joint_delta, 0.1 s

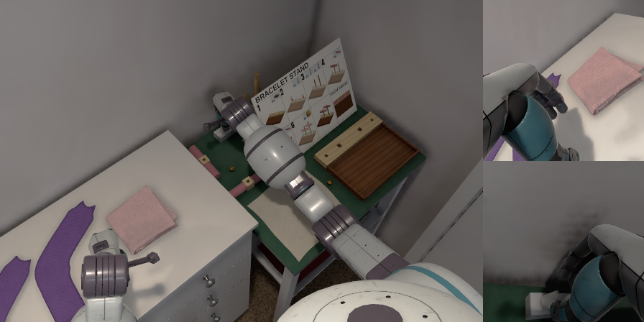R joints 54 13 -15 69 -1 -65 28, 936 -269 103, 14 -5 -99, 95 -29 15, 36, tips 22 30 153, 30 86 155, 6 86 155. L joints 33 29 -8 134 26 -109 27, 560 241 265, 0 0 -100, -100 0 0, 60, tips 21 -18 153, 30 -98 154, 6 -98 154. Torso joints 539. Base. Camera 42 192 1364, 47 -28 -83, -51 -86 0

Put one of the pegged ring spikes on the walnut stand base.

R500499499493498508502499t500501499i500500499m500501500 L500500500500500500500501t500500500i500500500m500500500 B500500500
